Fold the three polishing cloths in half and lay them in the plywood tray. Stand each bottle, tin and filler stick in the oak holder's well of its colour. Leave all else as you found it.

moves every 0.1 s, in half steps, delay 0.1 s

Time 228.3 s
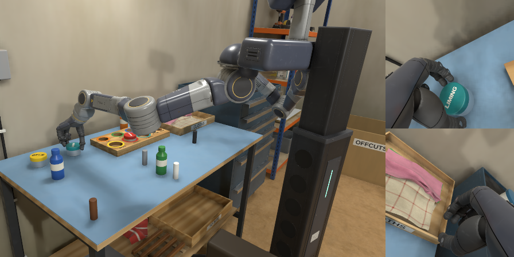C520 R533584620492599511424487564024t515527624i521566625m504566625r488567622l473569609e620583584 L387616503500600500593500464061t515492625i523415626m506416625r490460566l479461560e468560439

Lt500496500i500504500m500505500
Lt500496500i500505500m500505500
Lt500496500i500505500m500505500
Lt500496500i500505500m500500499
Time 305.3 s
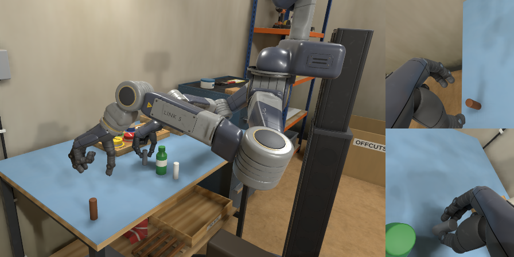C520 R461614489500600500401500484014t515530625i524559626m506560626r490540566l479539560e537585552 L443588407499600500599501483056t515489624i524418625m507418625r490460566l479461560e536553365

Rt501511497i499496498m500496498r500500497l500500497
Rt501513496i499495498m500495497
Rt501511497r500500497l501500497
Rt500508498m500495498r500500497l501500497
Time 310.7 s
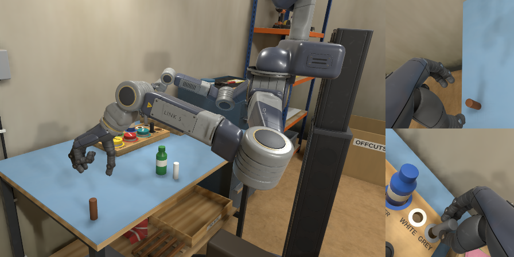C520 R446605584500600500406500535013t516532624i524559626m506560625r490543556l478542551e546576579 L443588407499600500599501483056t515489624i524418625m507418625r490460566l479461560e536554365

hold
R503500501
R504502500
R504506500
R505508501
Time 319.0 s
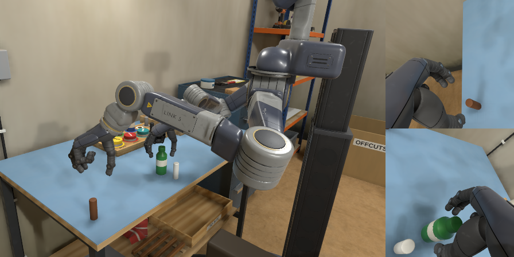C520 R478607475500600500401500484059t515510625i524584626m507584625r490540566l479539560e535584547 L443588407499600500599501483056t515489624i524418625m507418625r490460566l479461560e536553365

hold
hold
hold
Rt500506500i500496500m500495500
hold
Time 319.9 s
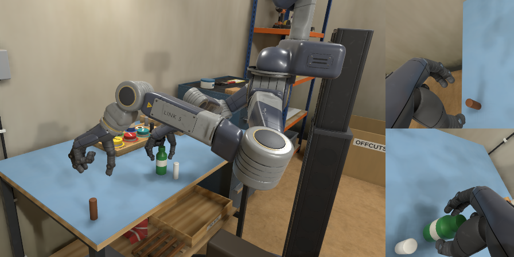C520 R478609475500600500401500484044t515518625i524576626m507576625r490540566l479539560e535585547 L443588407499600500599501483056t515489624i524418625m507418625r490460566l479461560e536553365

Rt500504500i500494500m500495500
Rt500504500i500494500m500495500
Rt500504500i500493500m500495500
Rt500501499i499498499m500499499
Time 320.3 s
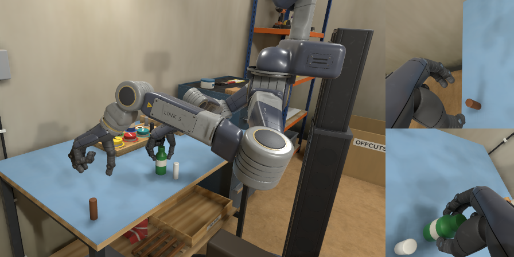C520 R478609475500600500401500484035t515520625i524570626m507571626r490540566l479539560e535585547 L443588407499600500599501483056t515489624i524418625m507418625r490460566l479461560e536553365

Rt501508499i499496499m500497499r500500499l500500499
Rt501516497i499494498m500495498r500500497l501500497
Rt502519496i499492498m499492498
Ri499491498r500500497l501501497
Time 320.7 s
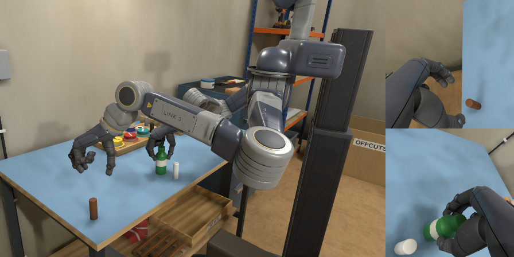C520 R478609475500600500401500484033t515522624i524569625m506570625r490540563l479539557e535585547 L443588407499600500599501483056t515489624i524418625m507418625r490460566l479461560e536553365

Rt502518496i499490498m500491497r500500497l501501497
Rm500491497r500500497
Rr500500497l500500498
hold
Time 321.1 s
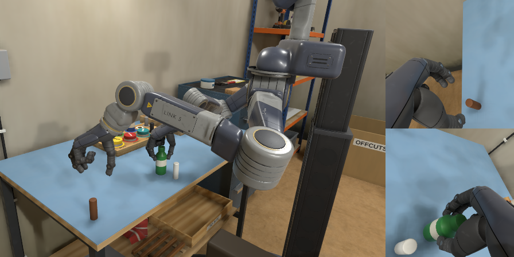C520 R478609475500600500401500484032t515522624i524569626m506570625r490540559l479540554e535585547 L443588407499600500599501483056t515489624i524418625m507418625r490460566l479461560e536553365

Rt501518496r500501497l500500498
hold
hold
Rr499501499l500501499
hold
hold
Rr500501499l500501499
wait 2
R504494502
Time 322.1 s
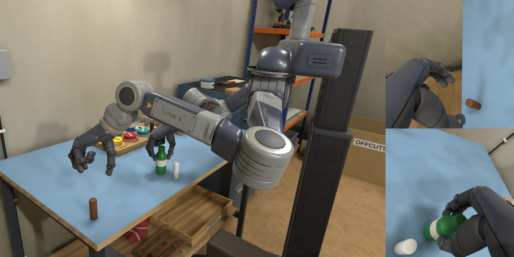C520 R478609475500600500401500484032t515522624i524569626m506570625r490542556l478541551e535585547 L443588407499600500599501483056t515489624i524418625m507418625r490460566l479461560e536553365

R504488502
R500478504
R499470503
R499464503
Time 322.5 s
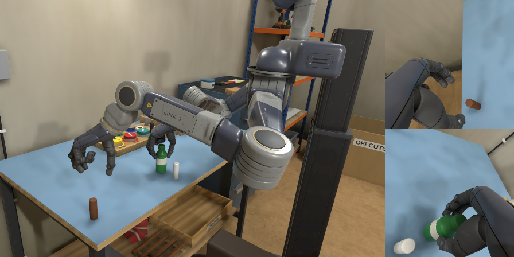C520 R478606476500600500401500484032t515522624i524569626m506570625r490542556l478542551e534583547 L443588407499600500599501483056t515489624i524418625m507418625r490460566l479461560e536553365

R499460505
R496460509
R495462512
R489470520
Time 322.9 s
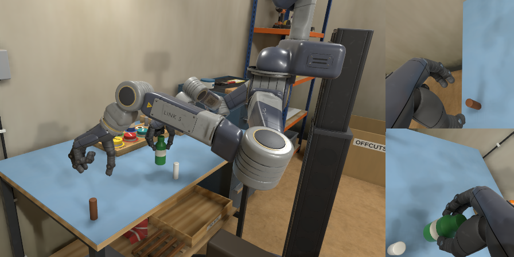C520 R477598477500600500401500484032t515522624i524569626m506570625r490542556l478542551e531580547 L443588407499600500599501483056t515489624i524418625m507418625r490460566l479461560e536553365

R478476531498504501500e491482517
R470484540497506499500
R464490546500506500500
R460492551500506500500
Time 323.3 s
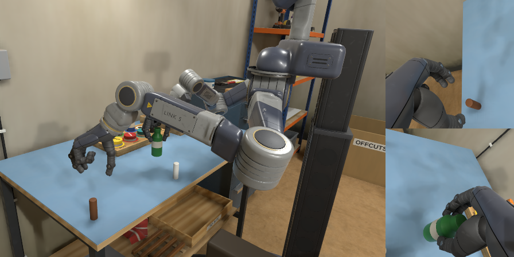C520 R471593484500600499401500487032t515522624i524569626m506570625r490542556l478542551e531577551 L443588407499600500599501483056t515489624i524418625m507418625r490460566l479461560e536553365

R459490553500508500500
R459492553500508500500
R459492553501508502500
R459494553501508502500
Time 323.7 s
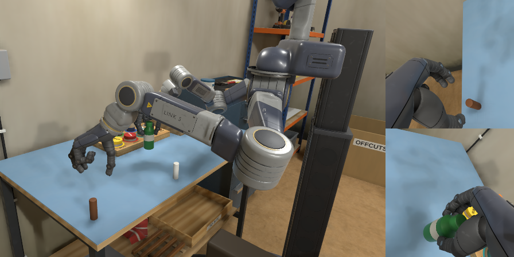C520 R461592495500600500400500493032t515522624i524569626m506570625r490542556l478542551e531575555 L443588407499600500599501483056t515489624i524418625m507418625r490460566l479461560e536553365

R459494553500508500500
R459494553498508501500e496484516
R459496553501508502500e496482516
R459498553501508502500
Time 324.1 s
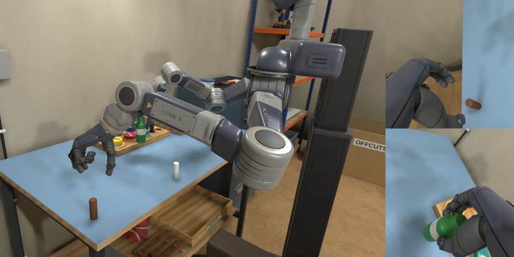C520 R452591507500600499400500499032t515522624i524569626m506570625r490542556l478542551e530572558 L443588407499600500599501483056t515489624i524418625m507418625r490460566l479461560e536553365

R459498553500508500500
R460500555500508500500
R459498553499508503500
R461498552499508503500
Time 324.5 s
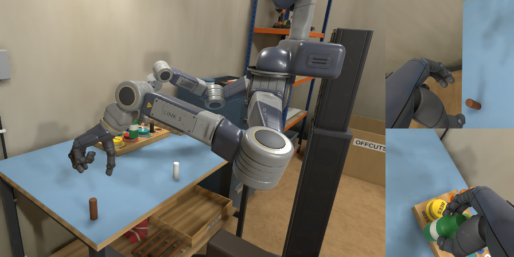C520 R442591519500600500400500505032t515522624i524569626m506570625r490542556l478542551e529569559 L443588407499600500599501483056t515489624i524418625m507418625r490460566l479461560e536553365

R460498555500508500500
R459498553500506500500
R460498551501506502500
R461498552501508502500
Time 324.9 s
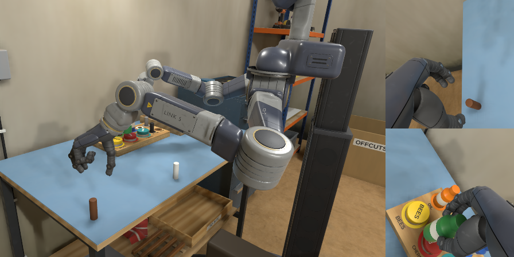C520 R432592531500600499401501510032t515522624i524569626m506570625r490542556l478542551e527564559 L443588407499600500599501483056t515489624i524418625m507418625r490460566l479461560e536553365

R461498552501508502500
R465498548500508500500
R471498542498506501500t503518496m500492498r500501500
R477502532499504503500
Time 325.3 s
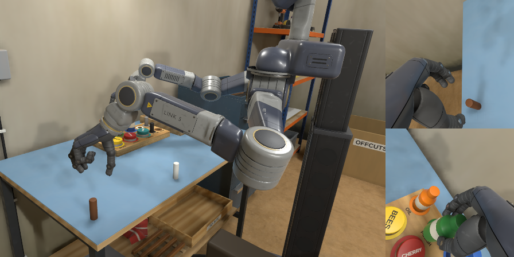C520 R423592542501600499401501516032t515522624i524569626m506570625r490542556l478542551e523558557 L443588407499600500599501483056t515489624i524418625m507418625r490460566l479461560e536553365

R483508523501504502500
R492514514
R500520507
R502524503
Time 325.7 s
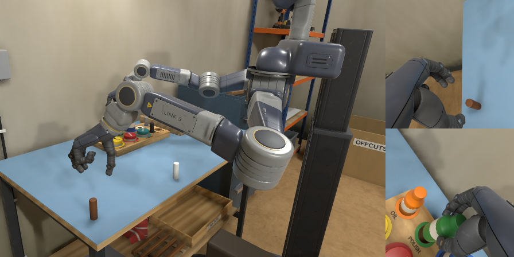C520 R420595546500600499402500518032t516522625i524569626m507570625r490543556l478542551e523557555 L443588407499600500599501483056t515489624i524418625m507418625r490460566l479461560e536553365

R503522501
R504516500
R504510500
hold
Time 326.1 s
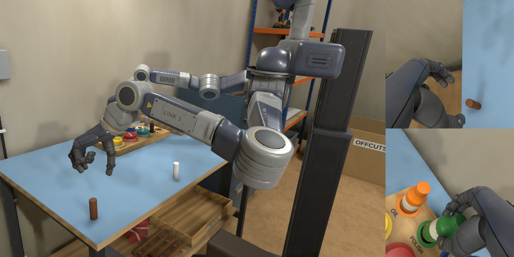C520 R420599546500600500402500518032t516522625i524569626m507569625r490543556l478542551e523558555 L443588407499600500599501483056t515489624i524418625m507418625r490460566l479461560e536553365

hold
R504498502
hold
Rt501518495i498490497
hold
R504500502
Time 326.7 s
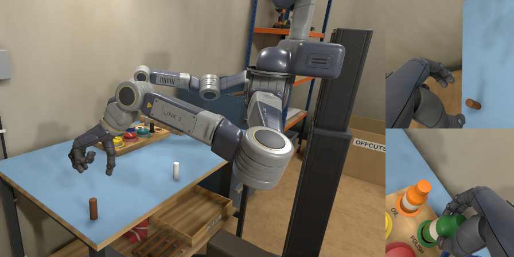C520 R420600546500600500402500518032t515522624i524569625m507570625r490543556l478542551e523559555 L443588407499600500599501483056t515489624i524418625m507418625r490460566l479461560e536553365

R504504502
R505508504
R505510504
R504510502
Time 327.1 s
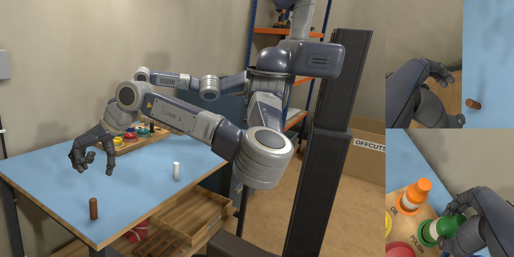C520 R420602547500600500402500518032t515522624i524569625m507570625r490543556l478542551e523559555 L443588407499600500599501483056t515489624i524418625m507418625r490460566l479461560e536553365

R503512501
R504512500
R504510500
R503508501
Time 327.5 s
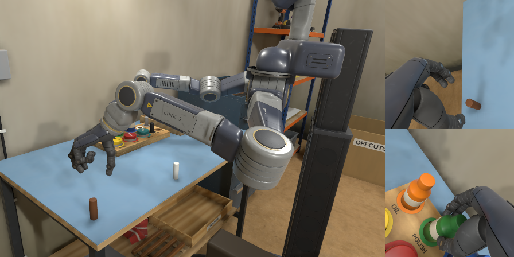C520 R420605547500600500402500518032t515522624i524569625m507570625r490543556l478542551e524561554 L443588407499600500599501483056t515489624i524418625m507418625r490460566l479461560e536553365

R503506501
hold
R504500502
hold
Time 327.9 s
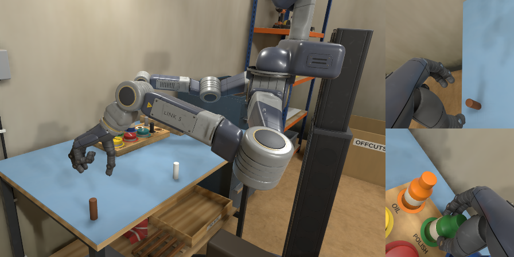C520 R420606547500600500402500518032t515522624i524569625m507569625r490543556l478542551e524561554 L443588407499600500599501483056t515489624i524418625m507418625r490460566l479461560e536553365

hold
Rt500513497i499493498m500494498
Rt500505499i500498499m500498499
Rt500499500i500501500m500501500
R504500500t500498500i500502500m500502500
Rt500497500i500503500m500503500
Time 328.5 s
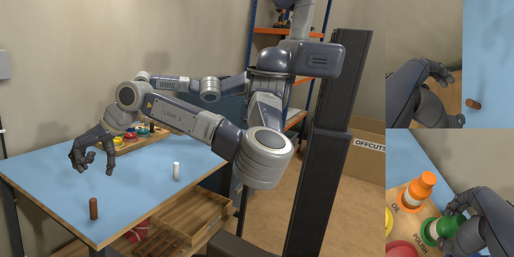C520 R420606547500600500402500518036t515520624i524570625m507571625r490543556l478542551e524561554 L443588407499600500599501483056t515489624i524418625m507418625r490460566l479461560e536553365

Rt500496500i500504500m500504500
Rt500490500i500512500m500511500r500498503l500499504
Rt500493500r500498506l500499503
Rr500500505l501498506
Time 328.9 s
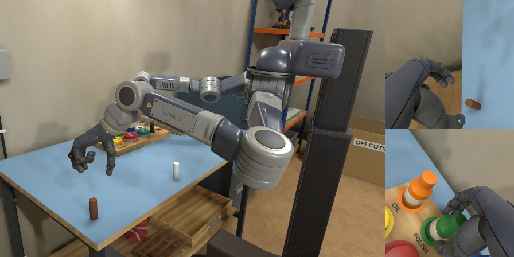C520 R420606547500600500402500518055t515512624i524581625m507581626r490541559l478541554e524561554 L443588407499600500599501483056t515489624i524418625m507418625r490460566l479461560e536553365

Ri500502500r500500503l500500503
Rr500500502l500500503
Rr500500502l500500502
Rr500500502
Rr500500502
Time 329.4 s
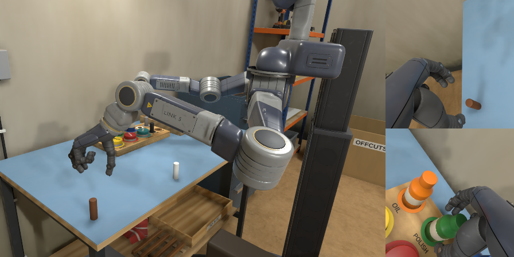C520 R420606547500600500402500518057t515511624i524583625m507583625r490541565l478540558e524561554 L443588407499600500599501483056t515489624i524418625m507418625r490460566l479461560e536553365

Rl501500501
Rr500499501
Rr500499501
R504494502r500499501l500499501
R504486502
R503476501e496484505
R503468501
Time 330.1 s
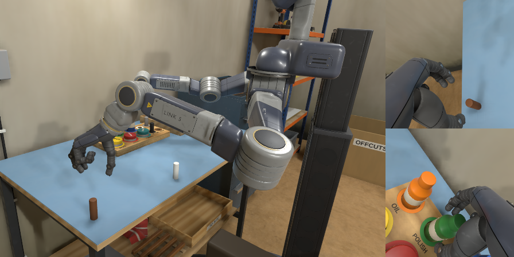C520 R420604547500600500402500518057t515511624i524583625m507583625r490540566l479539560e523560555 L443588407499600500599501483056t515489624i524418625m507418625r490460566l479461560e536553365

R503458501
R504456500
R503458501
R503464501
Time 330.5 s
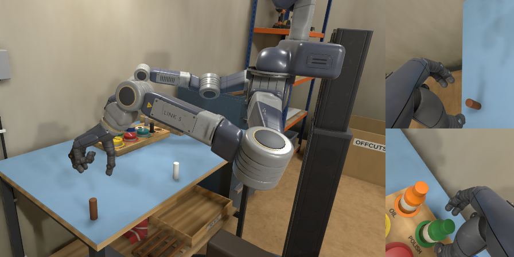C520 R420596547500600500402500518057t515511624i524583625m507583625r490540566l479539560e523556556 L443588407499600500599501483056t515489624i524418625m507418625r490460566l479461560e536553365

R503474501
R505484501
R505492501
hold
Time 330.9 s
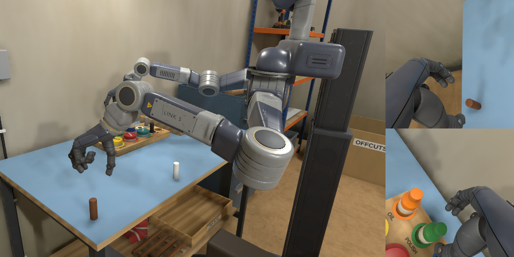C520 R420591547500600500402500518057t515511624i524583625m507583625r490540566l479539560e522554556 L443588407499600500599501483056t515489624i524418625m507418625r490460566l479461560e536553365

hold
R505498497t500505500i500496500m500496500
R509496492i500495500m500495500
R518494487500498500500t500505500i500495500m500495500
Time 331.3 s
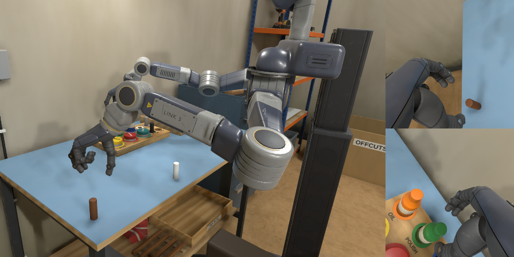C520 R420591546500600500402500518051t515514624i524580625m507580625r490540566l479539560e522555556 L443588407499600500599501483056t515489624i524418625m507418625r490460566l479461560e536553365

R525494479500496500500t500504500i500495500m500495500
R533492469500496500500t500504500i500495500m500495500
R540492461500494500500t500504500
R548496454500488500500t500503500m500498499l500500499
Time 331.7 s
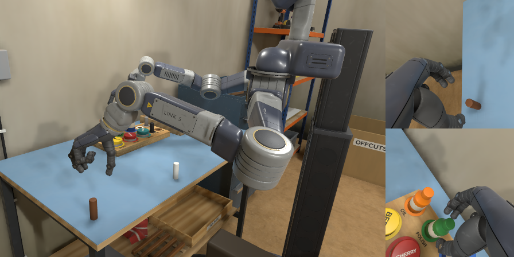C520 R427589539500600500401500514040t515519624i524574625m507574625r490540566l479539560e525560559 L443588407499600500599501483056t515489624i524418625m507418625r490460566l479461560e536553365

R553502447500486500500m500499500e516530512
R557504442499484498500t500504500i499497500m500497500e516526512
R559504438499482498500t500500501i500499500m500501500
R559504438500484500500t500499500m500501500
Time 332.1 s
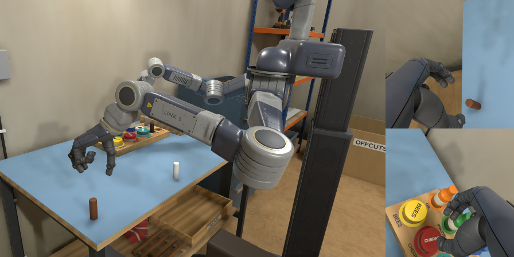C520 R439590526500600500400500502035t515522624i523572625m507572625r490540566l478539559e529567562 L443588407499600500599501483056t515489624i524418625m507418625r490460566l479461560e536553365

R560504440500484500500i500501500
R560504440499482498500i500501500
R559506438499484498500
R558508439499484498500
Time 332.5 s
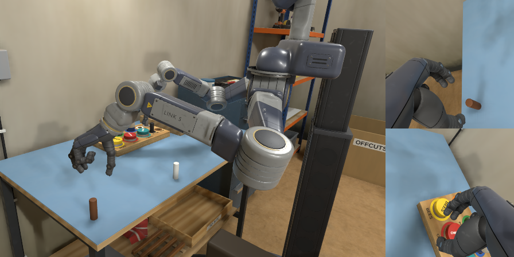C520 R451591512500600500401500490038t515520624i524573625m507573625r490540566l478539559e532574561 L443588407499600500599501483056t515489624i524418625m507418625r490460566l479461560e536553365

R556510440500484500500e508516493
R555512443500484500500
R556512445499484498500
R557512442500486500500
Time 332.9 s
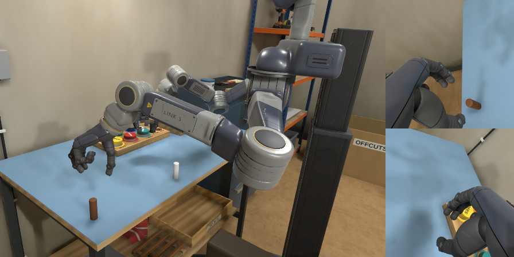C520 R463594499500600500403500478038t515520624i524573625m507573625r490540566l478539559e534578559 L443588407499600500599501483056t515489624i524418625m507418625r490460566l479461560e536553365

R557514442500486500500
R555512443500484500500
R555512443500484500500e501508486
R557514442499486498500
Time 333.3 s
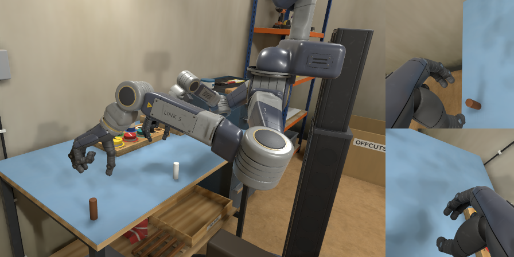C520 R475597486499600500406499467038t515520624i524573625m507573625r490540566l478539559e536582556 L443588407499600500599501483056t515489624i524418625m507418625r490460566l479461560e536553365

R555514443499486498500
R553512444500484500500
R549512449500486500500
R544510456500488500500
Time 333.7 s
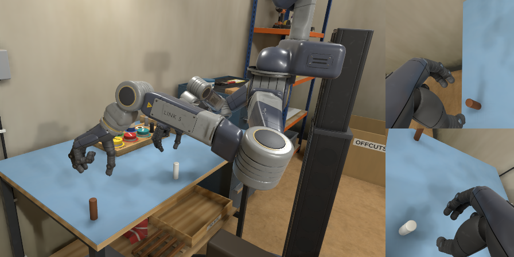C520 R486600473500600500410500457038t515520624i524573625m507573625r490540566l478539559e536584551 L443588407499600500599501483056t515489624i524418625m507418625r490460566l479461560e536553365

R537508465500490500500
R527514475500494500500
R518520483500496500500
R509522492
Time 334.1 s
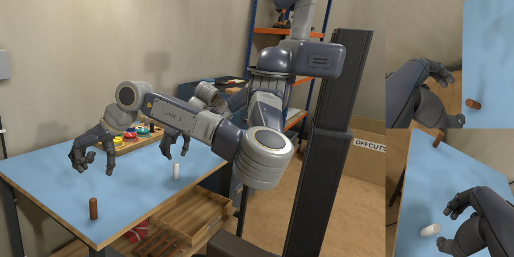C520 R492604467500600500413500452038t515520624i524573625m507573625r490540566l478539559e537586548 L443588407499600500599501483056t515489624i524418625m507418625r490460566l479461560e536553365

R505524497e507508505
R503526501e509508508
R501526502
R503526501
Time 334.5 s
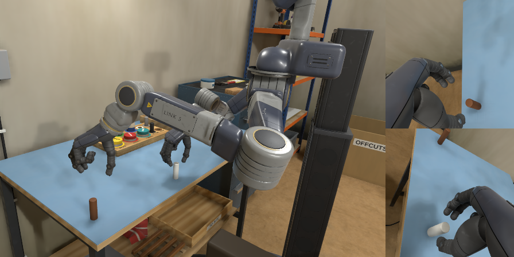C520 R493610467500600500413500451038t515520624i524573625m507573625r490540566l478539559e539588549 L443588407499600500599501483056t515489624i524418625m507418625r490460566l479461560e536553365

R503526501
R501518502
R504512502
R503506501
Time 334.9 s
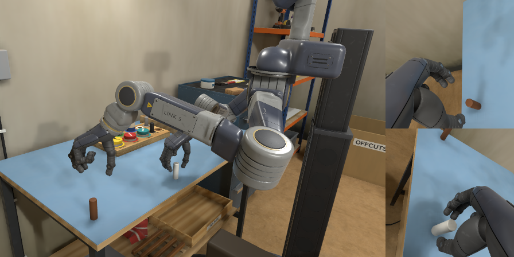C520 R493614467500600500413500451038t515520624i524573625m507573625r490540566l478539559e541590549 L443588407499600500599501483056t515489624i524418625m507418625r490460566l479461560e536553365

hold
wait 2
Rt500505500i500495500m500495500
R504498502
Ri500495500m500495500
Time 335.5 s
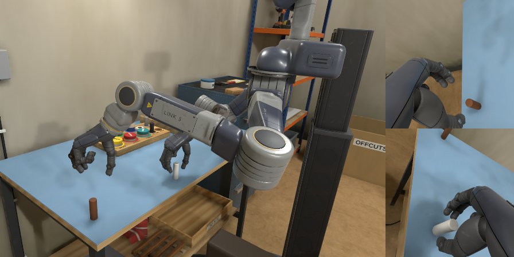C520 R493614467500600500413500451033t515523624i524571625m507571625r490540566l478539559e541590549 L443588407499600500599501483056t515489624i524418625m507418625r490460566l479461560e536553365

Rt500504500i500495500m500495500
Rt500504500i500495500m500495500
Rt500504500i500495500m500495500
Rt500504500i500495500m500495500
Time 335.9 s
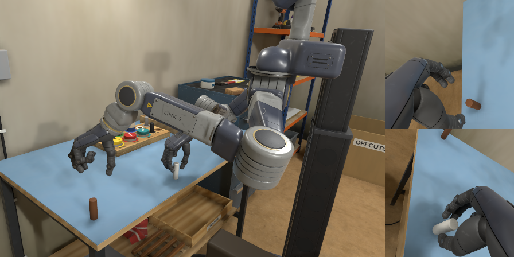C520 R493614467500600500413500451022t515527624i524564625m507564625r490540566l478539559e541590549 L443588407499600500599501483056t515489624i524418625m507418625r490460566l479461560e536553365

Rt500504500i500495500m500495500
Rt500504500i500495500m500495500
Rt500499500i500495500m500499500
Rt500502499i500499499m500498499
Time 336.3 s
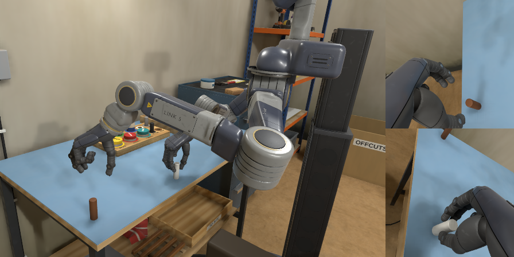C520 R493614467500600500413500451015t515530625i524559626m507560626r490540566l478539559e541590549 L443588407499600500599501483056t515489624i524418625m507418625r490460566l479461560e536553365

Rt500507498i499498499m499497498r500500499
Rt501512497i499497499m499495498r500500497l501501498
Rt501510498
Rr500500497l501501497
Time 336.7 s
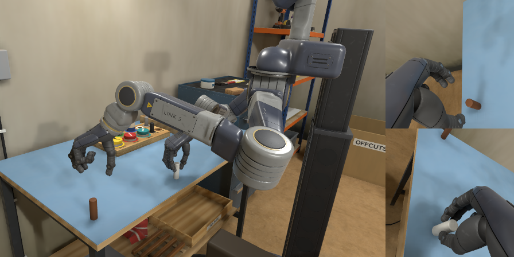C520 R493614467500600500413500451013t515531624i524558626m506560625r490540564l479539558e541590549 L443588407499600500599501483056t515489624i524418625m507418625r490460566l479461560e536553365

Rt500508498i499496498r500500497
Rt500509498r500500497l500500498
Rr500500497l500500498
Rr500500497l500500498
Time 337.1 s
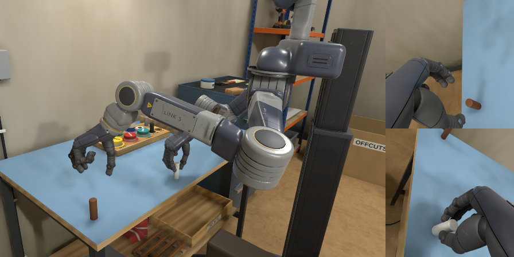C520 R493614467500600500413500451013t515531624i524558625m506560625r490540561l479540555e541590549 L443588407499600500599501483056t515489624i524418625m507418625r490460566l479461560e536553365

Rl500501498
hold
Rt500510497m500495498r500501498l500501498
Ri499495499
hold
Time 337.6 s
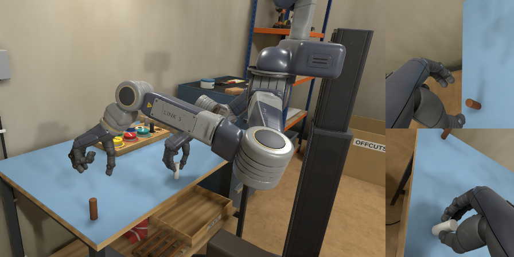C520 R493614467500600500413500451013t515532624i524558625m506560625r491541557l478541552e541590549 L443588407499600500599501483056t515489624i524418625m507418625r490460566l479461560e536553365

Rr499501499l500501499
hold
Rt500511497m500494497r499502499
R501496502i499495498
